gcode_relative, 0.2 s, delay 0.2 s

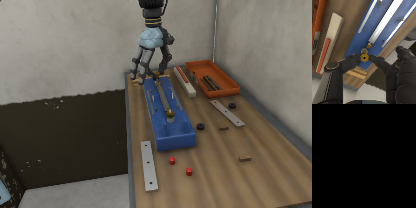R 755 119 126, 0 0 -100, -99 14 0, 20, tips 0 -21 175, 30 95 177, 0 22 178, -30 94 176. Camera 196 -490 455, 57 65 -50, 72 -69 -7

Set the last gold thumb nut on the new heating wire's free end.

G91 G1 X-0.3 Y-0.5 Z-4.8 A0.0 B0.0 C0.0 S4.9
